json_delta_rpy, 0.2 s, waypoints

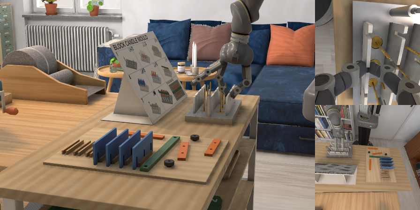R 460 -187 871, 14 1 -99, 98 16 14, 0, tips 0 -12 175, 30 127 155, 0 9 177, -30 126 155. Camera -26 1428 1264, 41 -87 -26, -90 -43 -1

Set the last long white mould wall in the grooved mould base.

{"arm": {"position": {"x": 0.0, "y": -0.1, "z": 6.5}, "rotation": {"roll": 0.0, "pitch": 0.1, "yaw": 0.0}, "thumb": {"thumb_x": 0.0, "thumb_y": 20.9, "thumb_z": -10.7}, "index": {"index_x": 0.0, "index_y": 0.6, "index_z": 0.5}, "middle": {"middle_x": 0.0, "middle_y": -32.7, "middle_z": -19.0}, "ring": {"ring_x": 0.0, "ring_y": 0.6, "ring_z": 0.5}}}
